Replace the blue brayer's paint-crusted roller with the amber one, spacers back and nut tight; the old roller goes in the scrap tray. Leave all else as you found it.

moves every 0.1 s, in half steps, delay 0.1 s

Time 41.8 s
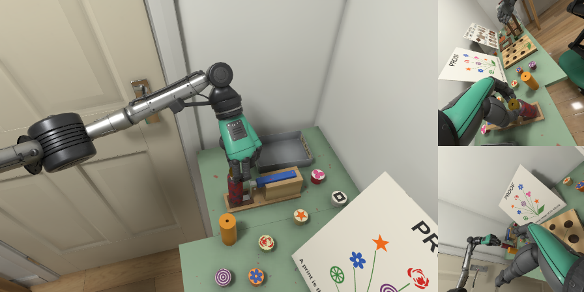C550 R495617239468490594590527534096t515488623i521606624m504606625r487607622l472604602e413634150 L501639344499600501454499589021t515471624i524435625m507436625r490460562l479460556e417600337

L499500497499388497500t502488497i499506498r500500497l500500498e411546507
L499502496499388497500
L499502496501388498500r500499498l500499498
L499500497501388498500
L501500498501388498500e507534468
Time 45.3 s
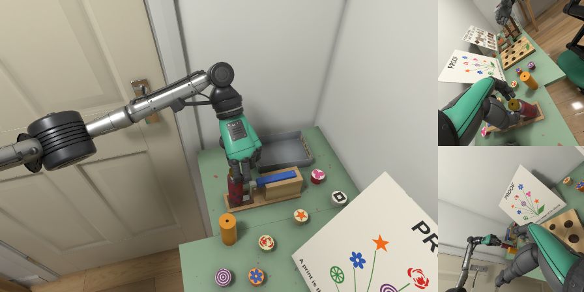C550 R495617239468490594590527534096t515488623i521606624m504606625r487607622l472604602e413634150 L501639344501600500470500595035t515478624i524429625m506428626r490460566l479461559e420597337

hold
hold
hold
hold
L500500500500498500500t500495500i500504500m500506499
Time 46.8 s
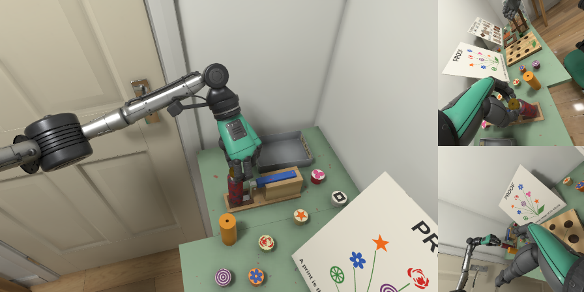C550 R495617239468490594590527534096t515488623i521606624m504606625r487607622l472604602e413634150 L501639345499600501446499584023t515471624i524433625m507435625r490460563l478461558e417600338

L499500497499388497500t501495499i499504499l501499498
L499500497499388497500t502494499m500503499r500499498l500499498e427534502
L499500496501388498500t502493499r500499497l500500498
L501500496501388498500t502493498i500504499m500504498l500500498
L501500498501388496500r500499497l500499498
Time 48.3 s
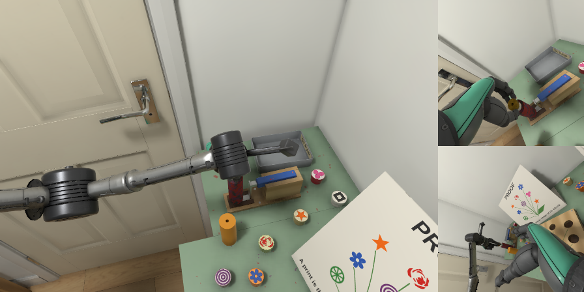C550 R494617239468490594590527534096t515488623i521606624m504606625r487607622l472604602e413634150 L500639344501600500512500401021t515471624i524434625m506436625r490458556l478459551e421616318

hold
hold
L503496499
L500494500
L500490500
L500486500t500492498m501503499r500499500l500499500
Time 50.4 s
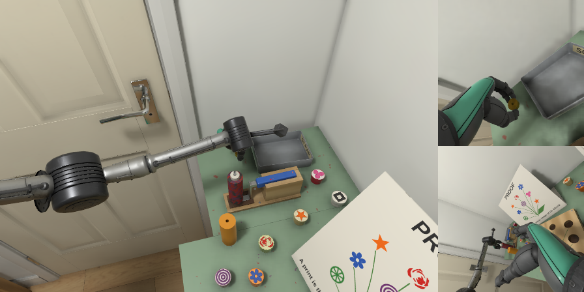C550 R494617239468490594590527534096t515488623i521606624m504606625r487607622l472604602e413634150 L504666378500600500512500401021t515471624i523434625m506435625r490457556l478458551e427609320

L500528500
L499520497
L501514498t500496499i500503499m500502499
L500508500r500501501l501501501
hold
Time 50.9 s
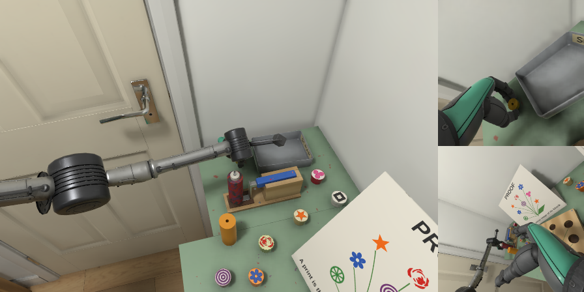C550 R494617239468490594590527534096t515488623i521606624m504606625r487607622l472604602e413634150 L504673378500600500512500401022t515471624i524434625m506435625r490457556l478458551e429608319

Lt500495499i499503499r500501502
hold
hold
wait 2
L497498501
hold
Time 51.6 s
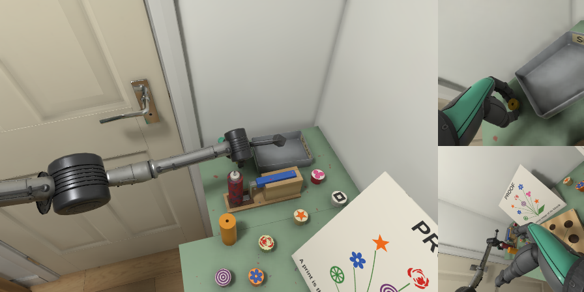C550 R494617239468490594590527534096t515488623i521606624m504606625r487607622l472604602e413634150 L504673378500600500512500401022t515471624i523434625m506435625r490458558l479459552e429608319

hold
hold
Lt500497500i500501500m500501500
Lt500501500i500501500m500501500
L500498500i500499500m500499500
L500496500t500502500i500498500m500498500
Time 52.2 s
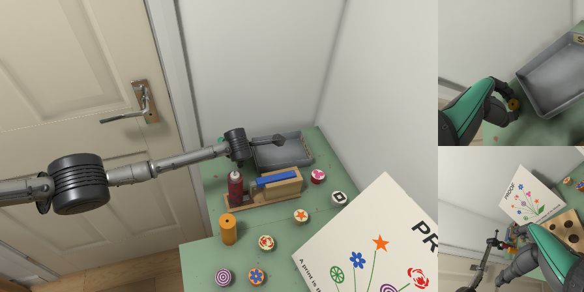C550 R494617239468490594590527534096t515488623i521606624m504606625r487607622l472604602e413634150 L503673378500600500512500401023t515472624i524434625m506435625r490458558l479459552e429608319

L500492500t500502500i500497500m500497500
L500488500t500503500i500497500m500497500
L500480500t500505500i500495500m500494500r500500502l500501502
L498470499i500497500r500500504l500501503
L499448497499506502500i500498500
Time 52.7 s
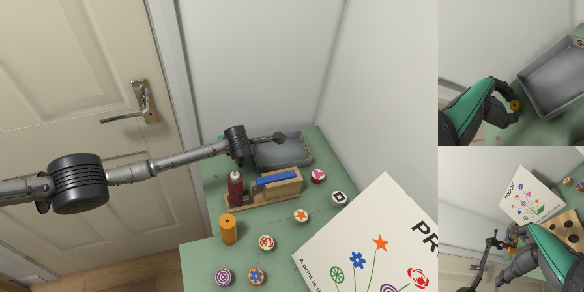C550 R494617239468490594590527534096t515488623i521606624m504606625r487607622l472604602e413634150 L504670378500600500512500401031t514476624i524430625m506431625r490458559l479459553e428609319

L499426497499510502500r500500503
L499406496500512500500t501501500l500500502
L498398487500516500500r500500502e479500524
L497400465500518500500r500500502
L495412443499520502500l500500502
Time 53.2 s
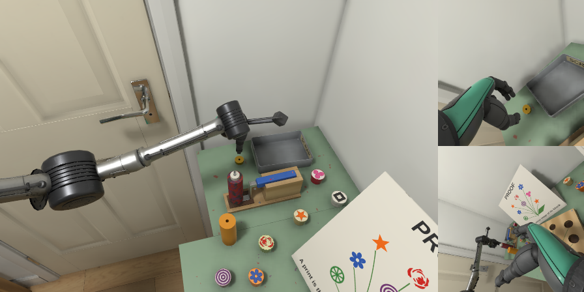C550 R494617239468490594590527534096t515488623i521606624m504606625r487607622l472604602e413634150 L503650377500600501502501400037t515479624i524428625m506427625r490458563l478460557e423610324

L492436419499520502500r500501501
L490460401497518501500r500501501
L492480396497516501500l501500501
L493492404499514502500r500501501
L494504428499510502500
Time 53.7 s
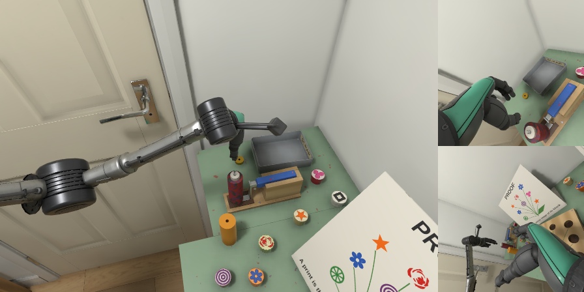C550 R494617239468490594590527534096t515488623i521606624m504606625r487607622l472604602e413634150 L501634356501600501485501401037t515479624i524428625m506427625r490459565l478460559e418616322

L496512452497508501500l500501501
L498512476
hold
L501500498500500500500
hold
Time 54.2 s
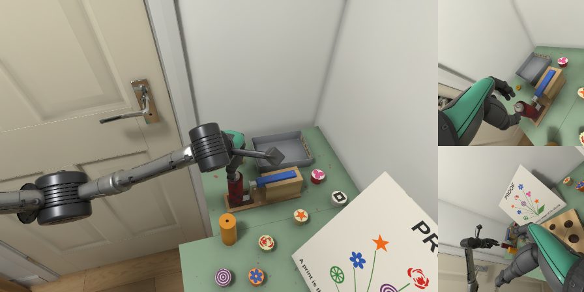C550 R494617239468490594590527534096t515488623i521606624m504606625r487607622l472604602e413634150 L500636344500600500479500402037t515479624i524428625m506427625r490460566l478461560e416620319

hold
L500500500
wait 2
L500514500t500499500m500501500
L500528500t500494499i500502500m500503499r500500499l501499498
L498534499t500498500m500502500r500499500l501500500
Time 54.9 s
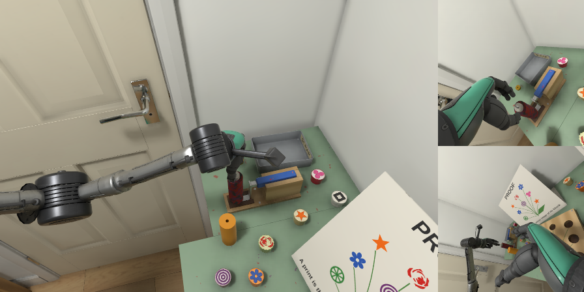C550 R494617239468490594590527534096t515488623i521606624m504606625r487607622l472604602e413634150 L500637344500600500479500402037t515479624i524428625m506428625r490460566l478461560e416620319

L498530499t500498500i500501500m500501500
L500518500t500495499i500503499m500503499r500500498l500500499
Lt500499500i500500501m500501500r500501500l499500500
Lt500496499i500502500m500502500r500500499l500500499
Lt500495499i500502500m500502500r500500497l500500498
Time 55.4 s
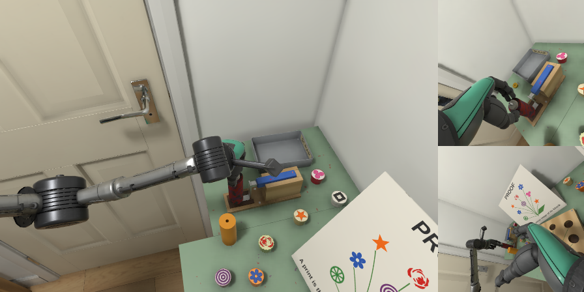C550 R494617239468490594590527534096t515488623i521606624m504606625r487607622l472604602e413634150 L500643344500600500479500402029t515474624i524430625m506431625r490460565l478461559e414622318

Li500503499m500503499
Lt500495499i500503499m500503499r500500497l501500497
Lt500495499m500503499r500500497l501499498
Lt500495499i499502500m500504499l501499498
Lt501494499i499502500r500499497l500499498
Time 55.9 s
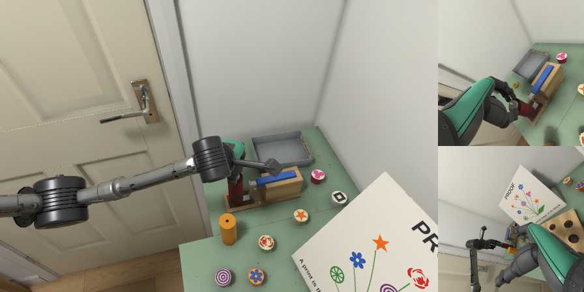C550 R494617239468490594590527534096t515488623i521606624m504606625r487607622l472604602e413634150 L500643344500600500479500402022t515470623i524434624m506432625r490460561l479460555e414622318

Lt501496499l500500498
Lt500497499i501500500m500503499r500499498l500500498
Lr499499498l500499498
L500500500
L500492500t500497500r499499499
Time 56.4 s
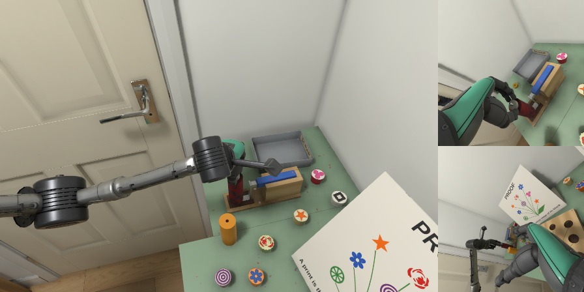C550 R494617239468490594590527534096t515488623i521606624m504606625r487607622l472604602e413634150 L500643344500600500479500402022t515470623i524435624m506432625r490459557l479459552e414622318

L500484500i499500500r500499499e503494510
L500478500t500499500i499499500m500502499
L500476500t500501500m500501500r500500501l500500501
L500472500t500498500i500501500m500502500
L503472497t500497499m500502500
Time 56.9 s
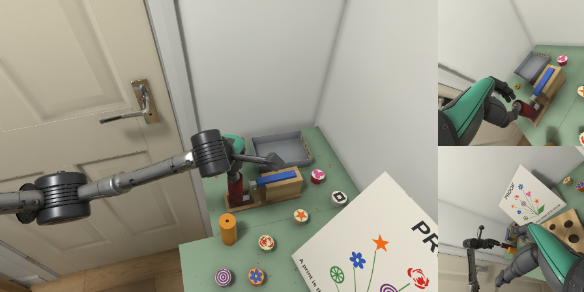C550 R494617239468490594590527534096t515488623i521606624m504606625r487607622l472604602e413634150 L500638344500600500479500402021t515470623i523434624m506434624r490458557l478459552e415621319

L512480489t500499501i501502501m500503501r500502509l501502507
L512492489t500499501i501502501m500503501
Li500503501m500504501r500501506
Lt500501500i500501500m500501500
Lt500497499i499502499m500502499
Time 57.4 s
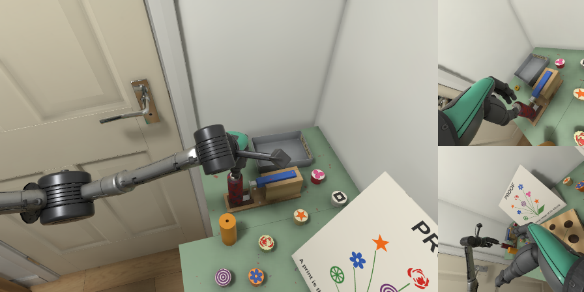C550 R495617239468490594590527534096t515488623i521606624m504606625r487607622l472604602e413634150 L502635343500600500479500402015t515467624i524437626m506438625r490460566l479461559e418619318

L494498504t500499499i500500499m500499499
L488498511t500505500i500495500m500494500
L488498511t499512501i500490501m500489501
Lt500512501i500490501m500490501
L500498500500502500500i500494500
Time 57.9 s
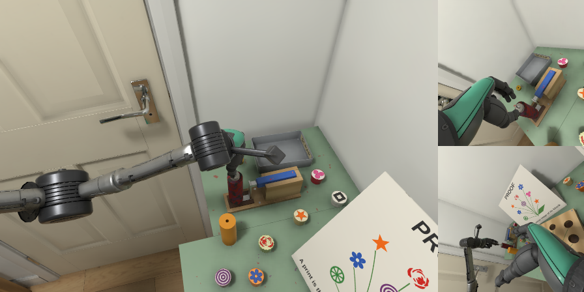C550 R494617239468490594590527534096t515488623i521606624m504606625r487607622l472604602e413634150 L500635344500600500479500402029t515474624i523431625m506431625r490460566l479461559e416619319

Lt500503500
L500500500
hold
hold
L498510499t500499500i500501500m500502500
L498522499t500498500m500502499
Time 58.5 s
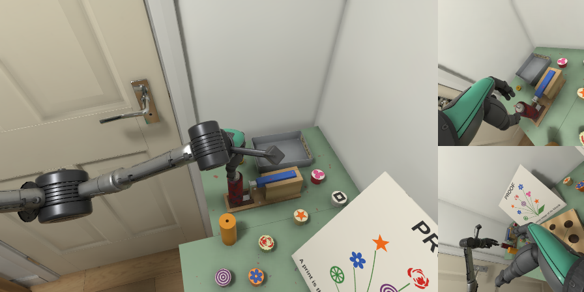C550 R494617239468490594590527534096t515488623i521606624m504606625r487607622l472604602e413634150 L500635344500600500479500402037t515479624i524427625m506427626r490460566l479461559e416619320

L501528498t500493499i500503500m500504499r500500499l500500499
L501528498t500499500i501500500m500501500r500499500l500500501
L500524500t500495499i500503499m500503499r500500499l500500499
L500520500t500501500i500501500m500500501r500500501l500500501
L498512499t500497500i499502500m500502500r500501500l501500500
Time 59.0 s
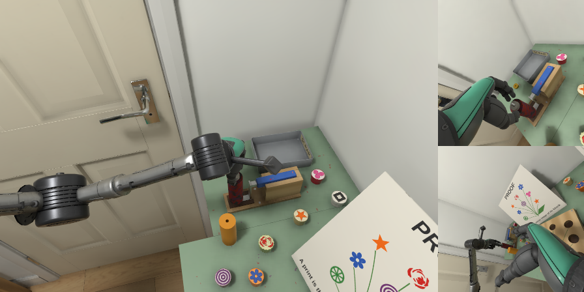C550 R494617239468490594590527534096t515488623i521606624m504606625r487607622l472604602e413634150 L500642344500600500479500402029t515474624i524430625m506431625r490460565l479461559e414621319

L498506499t501492499i499504500m500504499r500500498l500500498
L500500500t500502501i500500501m500499500r500500501l501500500
Lt499504501i501499500r500500501l500500501
Lt499506501
Lt499505501
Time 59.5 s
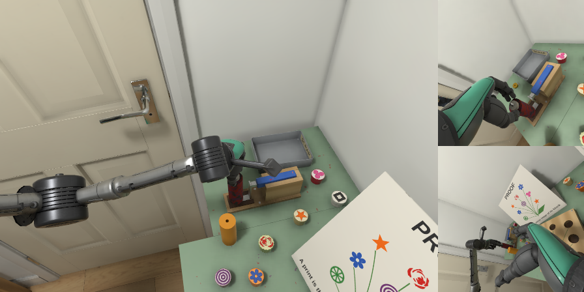C550 R494617239468490594590527534096t515488623i521606624m504606625r487607622l472604602e413634150 L500643344500600500479500402028t515474624i524431625m506430625r490460566l479461559e413622318

L500502500500498500500t499499500i500503500m500503500
Lt500496500i500508500m500508500
L498500499t500495500i500507500m500505500
Lt500496500m500501500
Lt500495500i499503500m500499499
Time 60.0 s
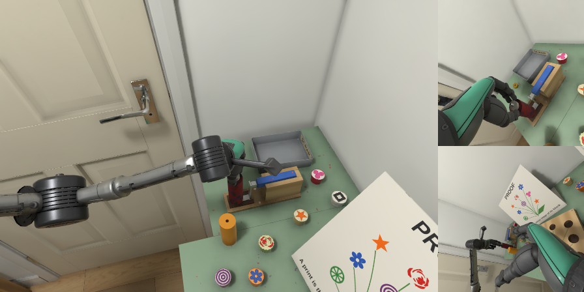C550 R494617239468490594590527534096t515488623i521606624m504606625r487607622l472604602e413634150 L500643344500600500480500402021t515471625i524437625m507434626r490460566l479461560e414622318

Lt500498499i499501500m500502499
Lt501493498i499503499m500506499r500499499l500500499
Lt501488496i499506498m499508498r500500497l501500497
Lt501486496i499507498m499509497
Lr500500497l501500497
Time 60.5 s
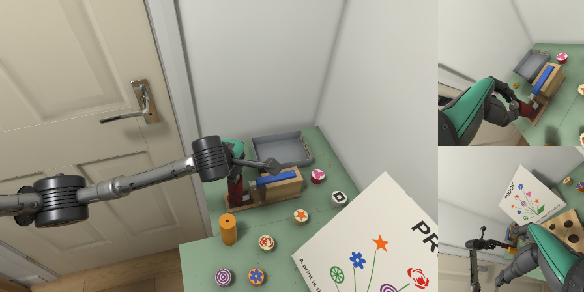C550 R494617239468490594590527534096t515488623i521606624m504606625r487607622l472604602e413634150 L500643344500600500480500402020t515471624i524437625m506434626r490460564l479461558e414622318

Lr500500497l501500497
Lr500500497
Lr500500497l500500498
hold
Lr500499497l500500498
L500500500
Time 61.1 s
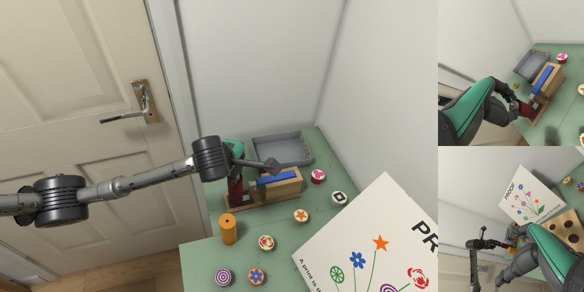C550 R494617239468490594590527534096t515488623i521606624m504606625r487607622l472604602e413634150 L500643344500600500480500402020t515471624i524438625m506434626r490460559l479461554e414622318

hold
Lr499499499l500499499
hold
hold
L498498499r500499499l500499499
hold
L500496500
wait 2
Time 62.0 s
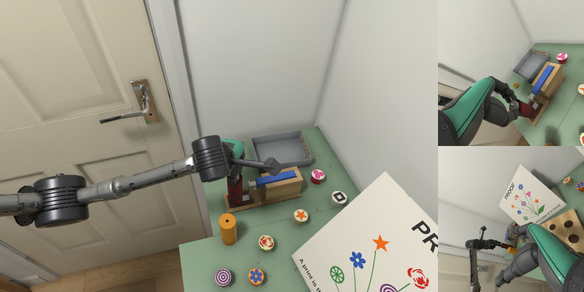C550 R494617239468490594590527534096t515488623i521606624m504606625r487607622l472604602e413634150 L500642344500600500480500402020t515471624i524438625m506434626r490458556l478459551e414622318

hold
Lt501487496i499505498m500507497r500499500l500500501
Lt501493498i500501499m500504498r500501502l501501503
Lt501500500i500497500m500500499r500501505l501502507
Lt500503500i500495500m500498499r500502508
Lr500501507
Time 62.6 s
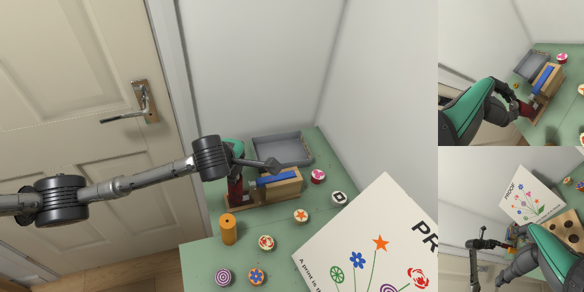C550 R494617239468490594590527534096t515488623i521606624m504606625r487607622l472604602e413634150 L500642344500600500480500402020t515471624i524437625m506434625r490459559l479460554e414622318

Lt500503500l500500502
Lt500501500l500500502
hold
hold
L498500499504500499500t500495500i500504500m500504500
L499500497510500497500
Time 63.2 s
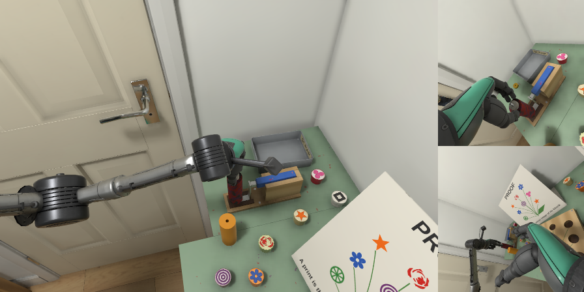C550 R494617239468490594590527534096t515488623i521606624m504606625r487607622l472604602e413634150 L500642344500600500480501402026t515474624i524433625m506433625r490460566l479461560e414622318

Lt500495500i500504500
L500500500503500499500t500496500i500504500m500504500
Lt500501500i500504500
Lt500498499i500501500m500499500
Lt501492498i499501499m500500499r500500499l500500499
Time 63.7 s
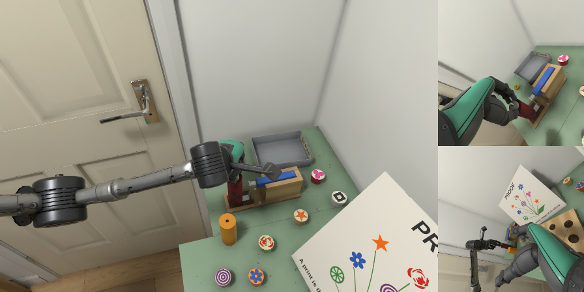C550 R494617239468490594590527534096t515488623i521606624m504606625r487607622l472604602e413634150 L500642344501600505480505402017t515470625i524438626m506438625r490460566l479461560e413622318

Lt502486496i499503498m500503498r500500497l501500497
Lt501491498i499503499m500503499
Li500504499r500500497l501499497
Li499505499m500504499r500500497l501500497
L503498499t501492498l500500498
